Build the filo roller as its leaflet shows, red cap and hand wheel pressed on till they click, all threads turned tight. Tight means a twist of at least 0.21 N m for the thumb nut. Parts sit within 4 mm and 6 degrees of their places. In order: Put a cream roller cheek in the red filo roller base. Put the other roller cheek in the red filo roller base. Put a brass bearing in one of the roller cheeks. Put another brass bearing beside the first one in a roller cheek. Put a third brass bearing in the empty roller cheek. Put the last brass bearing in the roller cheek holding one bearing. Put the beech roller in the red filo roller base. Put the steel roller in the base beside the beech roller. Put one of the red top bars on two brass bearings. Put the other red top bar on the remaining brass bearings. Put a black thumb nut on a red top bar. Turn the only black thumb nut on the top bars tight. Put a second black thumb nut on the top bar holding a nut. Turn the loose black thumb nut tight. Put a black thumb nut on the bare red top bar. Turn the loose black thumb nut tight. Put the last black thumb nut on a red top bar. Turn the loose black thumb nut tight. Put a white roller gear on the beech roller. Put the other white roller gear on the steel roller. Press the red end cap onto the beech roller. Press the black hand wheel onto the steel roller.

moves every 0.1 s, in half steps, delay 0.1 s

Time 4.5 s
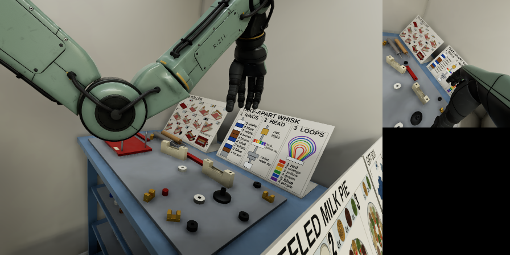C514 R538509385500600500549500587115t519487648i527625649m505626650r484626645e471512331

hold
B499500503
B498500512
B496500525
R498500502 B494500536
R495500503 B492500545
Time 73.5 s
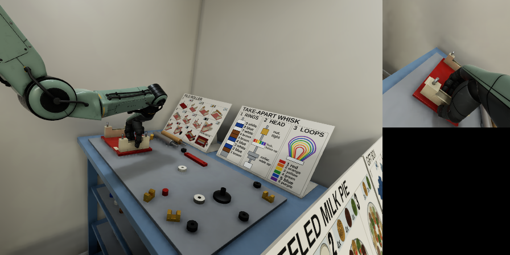C514 R446572452501600501433500575036t519528648i530583650m508584650r487549578e418517364

R500490500
R500470500
R501452496500504500500
R504442491500508500500
R509450477500520500500
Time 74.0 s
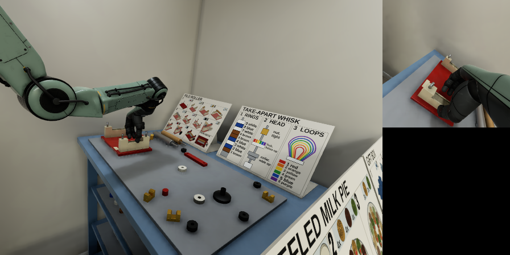C514 R447565452501600501435500576036t519528648i530583650m508584650r487549579e417517364

R517470461500538502500
R525490444500552502500
R531500435500562500500
R532506429498568500500
R530508427498570500500
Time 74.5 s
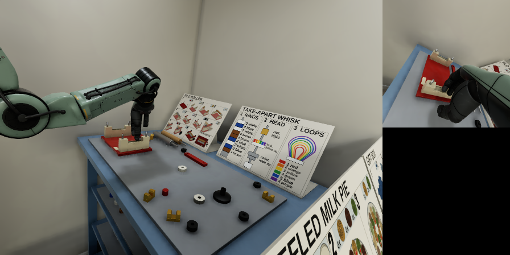C514 R453559438501600501474499597036t519528648i530583650m508584650r487549579e411525351

R532510429500568500500
R532512429500568500500
R532512429498570500500
R532512427498570500500
R532510427500568498500
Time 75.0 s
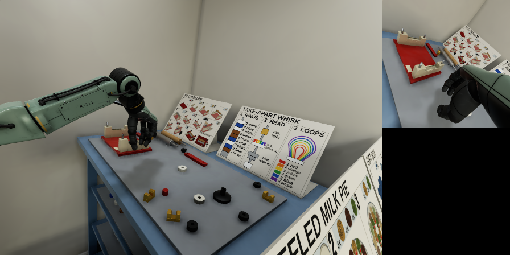C514 R461561418500600501539499592036t519528648i530583650m508584650r487549579e396532333

R532510429498568498500
R534512430498568500500
R534512430498570500500
R532512429498570500500
R532510429498568498500
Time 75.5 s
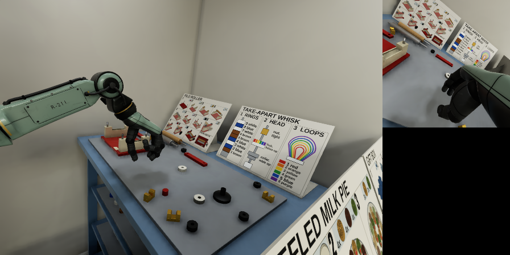C514 R470564399500600501587500549036t519528648i530583650m508584650r487549579e387533324

R532512427498568500500
R534512428496570499500
R534510430496570499500
R531510433498566500500
R527510442498556500500
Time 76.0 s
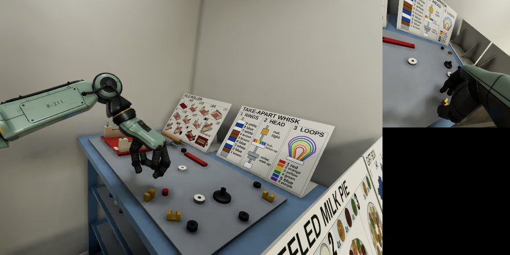C514 R479567379500600501599500486036t519528648i530583650m508584650r487549579e386533323

R520506457496540499500
R512504474496524501500
R506502491498510502500
hold
hold
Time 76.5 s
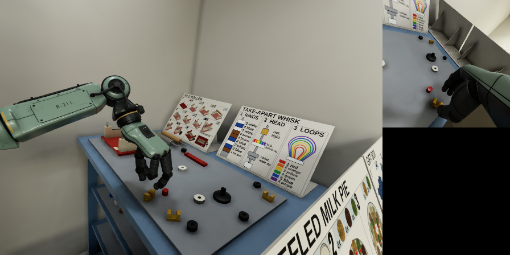C514 R483568371500600501592500460036t519528648i530583650m508584650r487549579e389533326

hold
R498514500500502500500t500502500i500497500m500497500
R498526498500504500500i500499500m500498500
R500536498t501510498i500496499m500495498r500500498
R500538500t500501500i500499500m500499500r500500501
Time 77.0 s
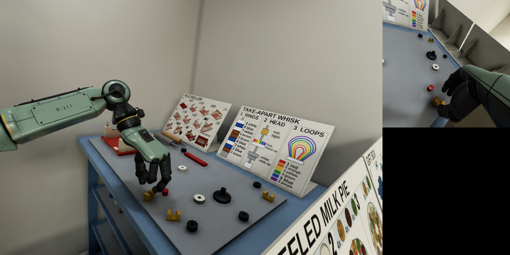C514 R483573371500600500591500459031t520532648i530581650m508581650r487549579e389533325

R498534500t500502500i500498500m500498500r500500501
R498526500t501509498i500495499m500494499r500500498
R500514500t500497501i500501500m500501500r500500501
Rt499497501r500500501
Rm500504501
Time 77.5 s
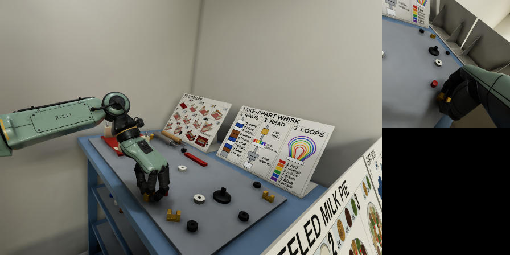C514 R482579371500600500591500459024t520536648i530578649m508578649r487548579e388533325

hold
Rt500501500i501500500m500499500
Rt500505500i500496500m500495500
hold
Rt500504500i500496500m500495500
Rt500503500i500496500m500495500
Rt500503500i500496500m500495500
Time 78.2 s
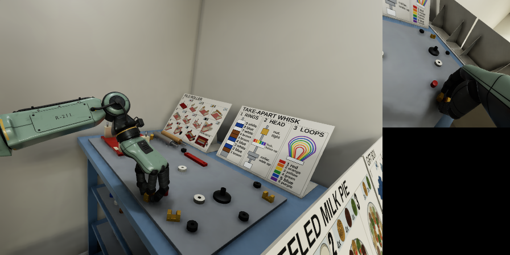C514 R482579371500600500591500459021t519537648i530577650m508576650r487549580e388533324

Rt500503500i500496500m500495500
Rt500504500i500496500m500495500
Rt500504500i500496500m500500499
Rt500499500i500496500m500501500
Rt500504499i500499500m500497499r500500499
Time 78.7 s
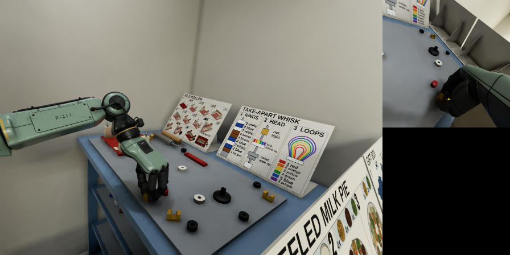C514 R483578371500600500591500459012t520540649i531572650m508571650r487549580e388533325

Rt501511497i499497499m499492498r500500497
Rt502518494i499494497m499491496r500500496
Rt501514496i499495498m500493498
Ri499494498m500493497r500500497
Rr500500497
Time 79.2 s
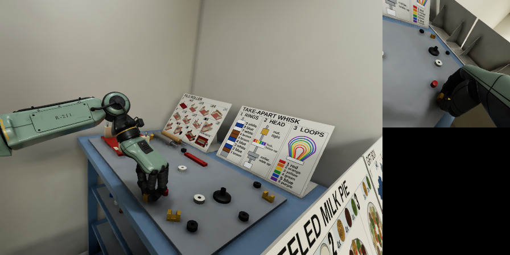C514 R482579371500600500591500459009t520542648i531571650m508570650r487549576e388533324

Rr500500497
Rr500500497
Rr500501497
R500496500
R500480500r500501497
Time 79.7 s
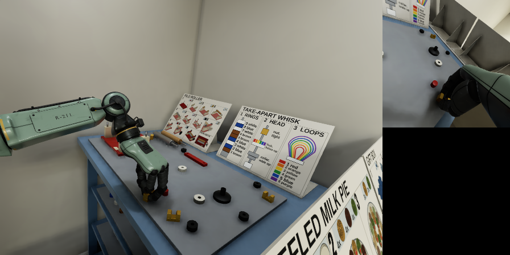C514 R482578371500600500591500459010t520541648i530570650m508570650r487549572e388533325

R500462502
R495452511500490500500
R489450522498478500500t501514496m499492497r500501498
R480464536500462500500t501516495i499493498m499491497
R472480551500448500500t501518494i499492497m499490496r500502499
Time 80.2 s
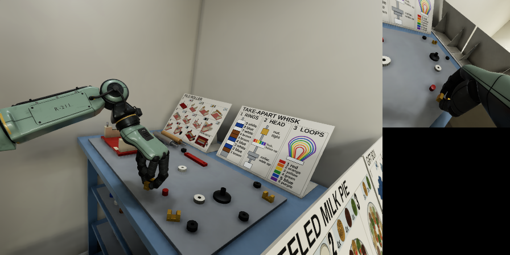C514 R481569374501600500594499466010t520541648i530570650m508570650r487550568e388533325

R468486563500440500500t501519494
R467486568500434502500
R467486568500430502500
R466486570502430500500
R466486570504430501500
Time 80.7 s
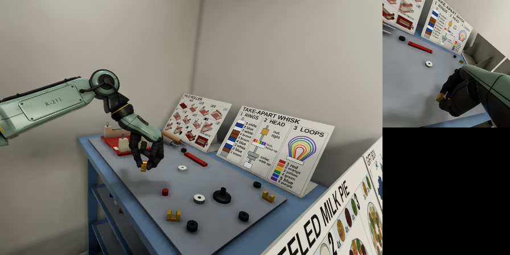C514 R473564390500600498597500523009t520542649i531570649m508569650r487552567e385533323

R466484570502430500500
R465484568502432500500
R466486570502432502500
R466486570502430502500
R466486570502430502500
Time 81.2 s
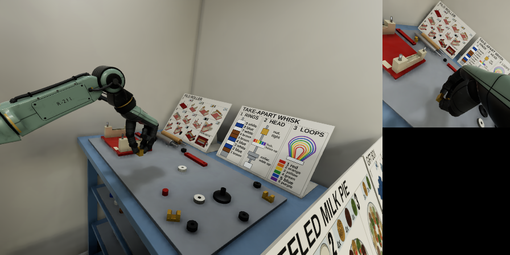C514 R463560409501600499563500578009t520542649i531570649m508569650r487552567e390533327

R466484570502430502500
R466484570502430502500
R466484570502432502500
R466486570502432502500
R466486570502430502500
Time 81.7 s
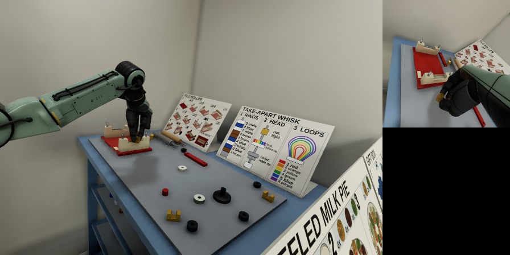C514 R454556429501600499501501600009t520542649i531570649m508569650r487552567e402529341

R464488570500430502500
R467496568500434502500
R470508563500440502500
R479522540502460502500
R490530518502480502500
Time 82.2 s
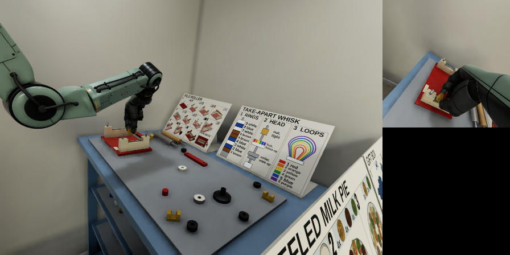C514 R445555447501600499442501581009t520542649i531570649m508569650r487552567e415520360

R495522503
hold
Rt500518494m500489495
hold
R502502500
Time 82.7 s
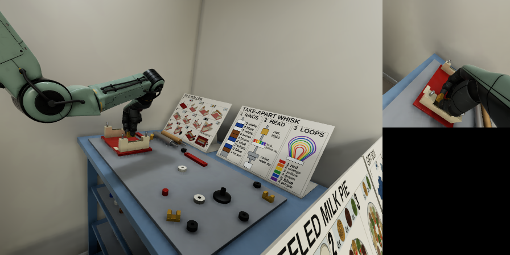C514 R443560450500600500435500576009t520542649i531570649m508569650r487552567e416519363

R502504498506498501500
R503508497514496503500
R506514493519496508500
R508520493519498514500
R507520495517500514500
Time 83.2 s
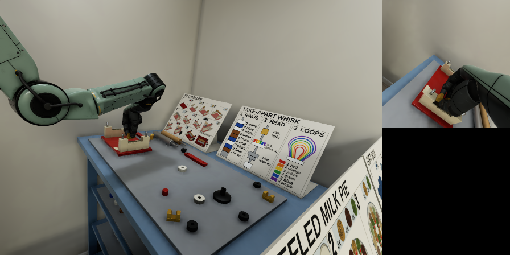C514 R444562449497600509433492574009t520542649i531570649m509569650r487552567e416520360

R505516495514500511500
R503512497508500508500
R500510498
hold
R500502498
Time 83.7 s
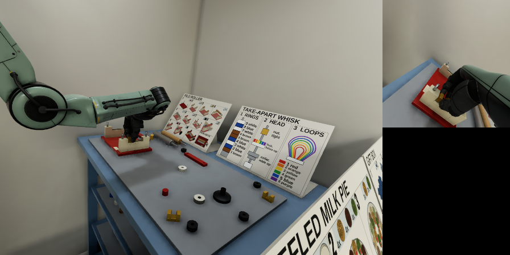C514 R444566449488597519435478572009t520542649i531570649m509569650r487552567e417521357

R502500498498500498500
R502500498495500495500
R498500502488500489500
R492500507481500484500
R490502506479500483500
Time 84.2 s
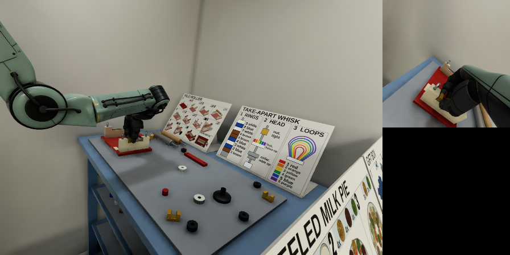C514 R445566449494599513434486574009t520542649i531570649m509569650r487552567e416520359

R489504506485500486500
R493504503492500492500
hold
R500500498
hold
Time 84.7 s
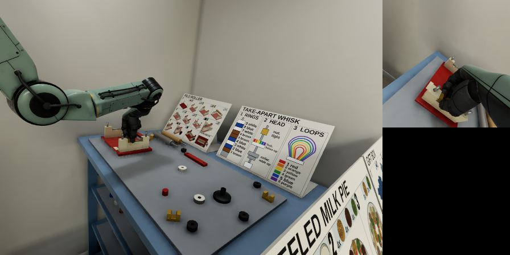C514 R443567449502600503433499574009t520542649i531570649m509569650r487552567e414520361

Rt500514496i499495499m499491496
Rt500505499i500498500m500497499
Rt500499500i500501500m500501500
hold
Rm500501500
Rt500499500i500501500m500501500
Rt500497500i500503500m500503500
Rt500493499i500508500m500508499r500498503
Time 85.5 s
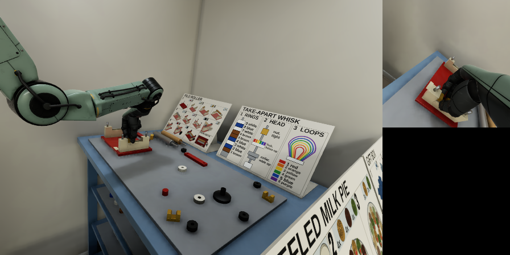C514 R443567449502600503433499574013t520540649i531572650m509572651r487552567e414520361

Rt500492499i500511500m500508499r500497507
Rt500495500i500507500r500497508
Rt500499500i500501500m499502500r500498507
R500500500r500500505
Rt500501500r500500504
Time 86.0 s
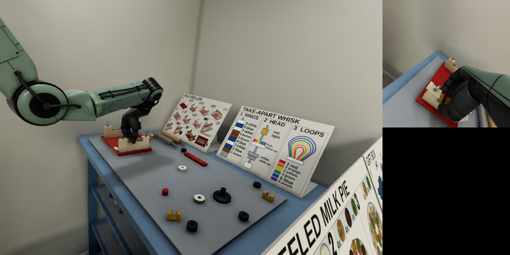C514 R443567449502600503433499574030t520532648i531581650m509580650r487548576e414520361

hold
R500496500
R500482500
R503464497
R516450475500506500500
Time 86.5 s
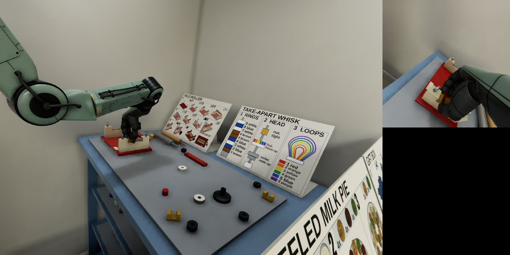C514 R443564449502600503433499574028t520533648i531580650m508580650r487548580e415520361

R532444450500512502500
R546460422500516502500
R557482406498518502500
R561502399498520502500
R563514399498522502500
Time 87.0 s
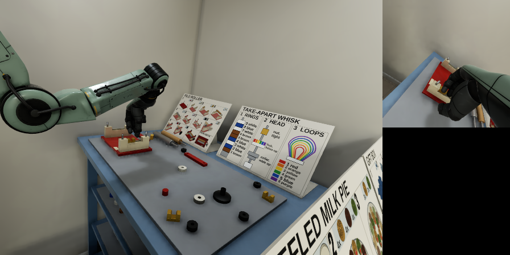C514 R453554434502600503442499581028t520533648i531580650m508580650r487548580e415523352

R561520399498522502500
R561520399498520502500
R563520399498520500500
R563520399496522499500
R563518399496522501500
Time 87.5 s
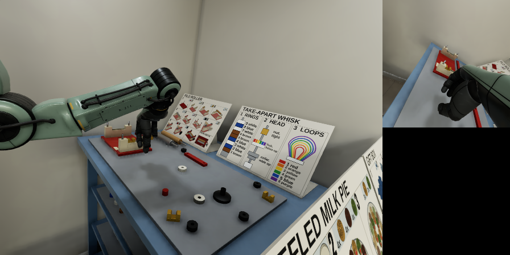C514 R470559406501600503459498591028t520533648i531580650m508580650r487548580e415527338

R561518399498522502500
R561520399498522500500
R562520397496520499500
R564518397496520499500
R563518399498522502500
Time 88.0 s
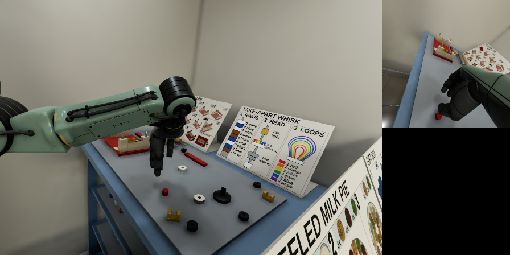C514 R487563379501600501478499598028t520533648i531580650m508580650r487548580e417527329

R557518408498520502500
R551516417498518500500
R538512439496514499500
R523508460496508499500
R513502480
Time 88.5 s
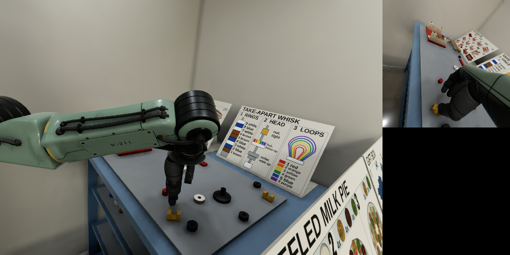C514 R501568355499600501496499600028t520533648i531580650m508580650r487548580e423525322

hold
R500500500
hold
R500502500t500499500i500501500m500501500
R500512502500502500500
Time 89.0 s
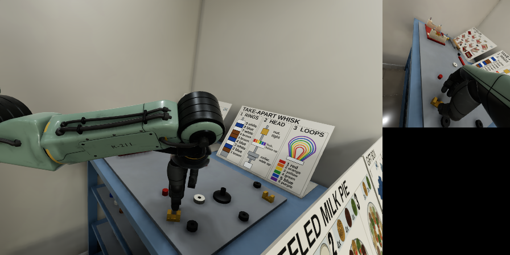C514 R502568353500600500497500600028t520533648i531580650m508580650r487548580e424525322

R500524502
R500534502
R500538500
R500534500
R498526500
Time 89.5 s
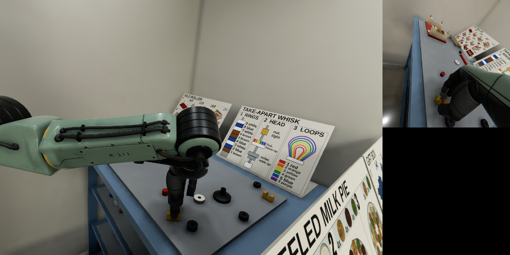C514 R502575353500600500498500600030t520532648i531581650m508581650r487548580e423525322

R498514500
R500504500
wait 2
Rt500503500i500498500m500497500
Rt500504500i500496500m500495500
Rt500504500
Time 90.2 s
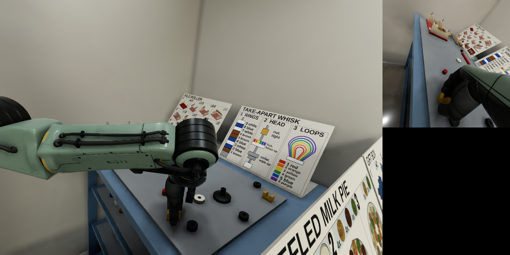C514 R502579353500600500498500600027t520533648i531580650m508579650r487548580e422525322

Rt500504500i500496500m500495500
Rt500503500i500496500m500495500
Rt500503500i500496500m500495500
Rt500503500i500496500m500495500
Rt500504500i500496500m500495500
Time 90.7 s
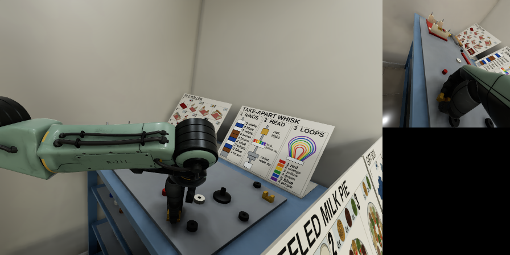C514 R502579353500600500498500600016t520538648i531574650m508572650r487548580e422525322

Ri500496500m500499500
Rt499500500i500501500m500499499
Rt500507498i499498499m500496498r500500499
Rt501514496i499495498m500492497r500500496
Rt502519494i498491497m499490496
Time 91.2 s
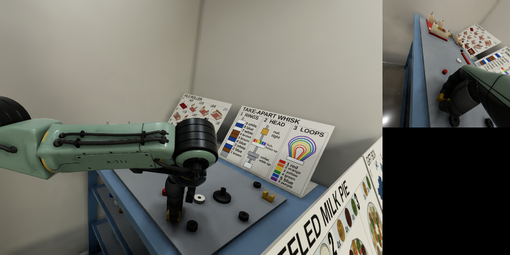C514 R502579353500600500498500600012t520540649i531572650m508570650r487548580e422525322

Rr500500496
Rt501518494i499491497m499490496r500500497
Rr500500497
Rr500500497
Rr500501497
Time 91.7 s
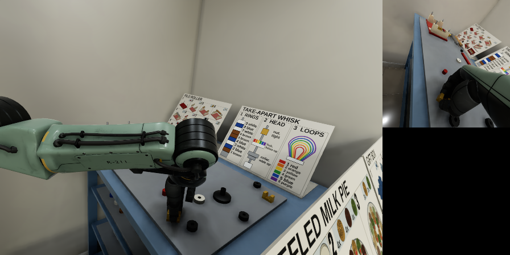C514 R502579353500600500498500600009t520541648i531570649m508569650r487549574e422525322

hold
R500490500r500501497
R500470500
R493454515500498500500
R479446540502494500500i498492498r500501498
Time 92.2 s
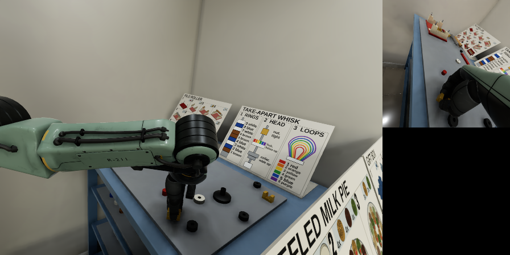C514 R502576353500600500498500600009t520541648i531570649m508569650r487550569e423525322

R465452568500488500500
R453470594500482500500
R446484607500478500500
R443486608502478502500
R443484608502478502500
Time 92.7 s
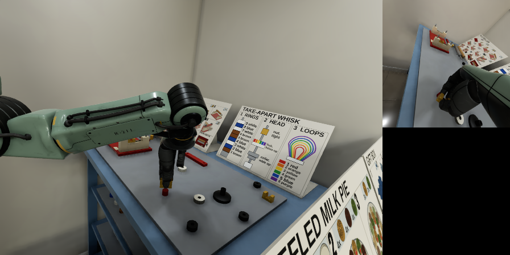C514 R492566373501600499485501599009t520541648i530570650m508569650r487551567e419526328

R443484608502478500500
R443486610502480500500
R445486611502480500500
R445484611502478500500
R445484609502478500500
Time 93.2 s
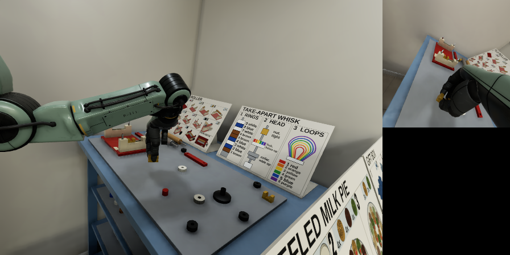C514 R475561406501600499463501593009t520541648i530570650m508569650r487551567e418525341

R445484609502480500500
R445486609502480502500
R445486611502478502500
R445484611502478500500
R446486605502480500500
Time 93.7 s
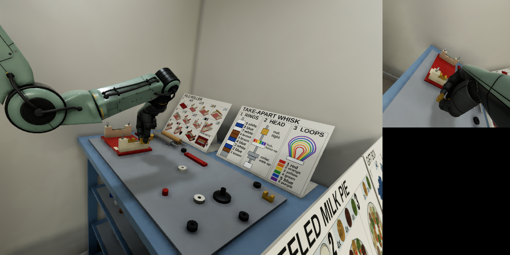C514 R460557436500600499445501583009t520541648i530570650m508569650r487551567e421519358

R450488598504482501500
R463502574504486501500
R481520541
R495524515502498500500
R502512502
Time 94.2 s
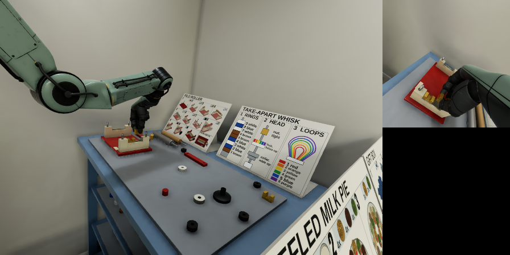C514 R450558455500600499435501576009t520541648i530570650m508569650r487551567e421513369

hold
hold
hold
R501506496503494503500
R503512495508488508500
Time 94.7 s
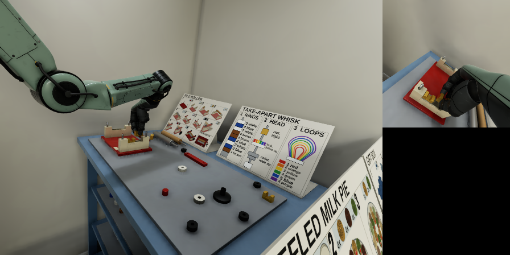C514 R450559456500600500435500576009t520541648i530570650m508569650r487551567e421513369

R506516493515492514500
R508520492521498517500
R506522493519500516500
R503516495515500514500t500518494i499492497r500501500
R501512496
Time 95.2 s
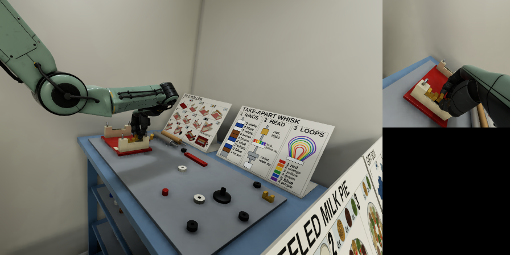C514 R450564455487598513432482571009t520541648i530570650m508569650r487551567e424514365

R500512498
R500508500500500500500
R502502500
R502500498498500498500
R502502498495500495500
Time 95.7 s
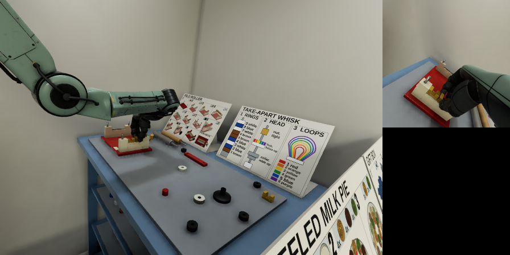C514 R450566454484597517432477570009t520541648i530570650m508569650r487552567e425514364

R498502502488500489500
R495502505481500484500
R494504509481500484500
R494506509485500486500
R497502503492500492500
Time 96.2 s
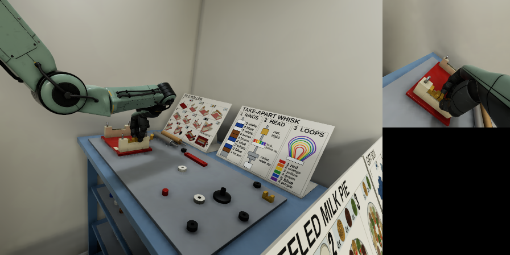C514 R450567455495600506431492572009t520542648i530570650m508569650r487552567e423513367

hold
R500502500
hold
Rt500513496i499494498m500493497
Rt500505499i500498499m500497499
Rt500499500i500501500m500501500
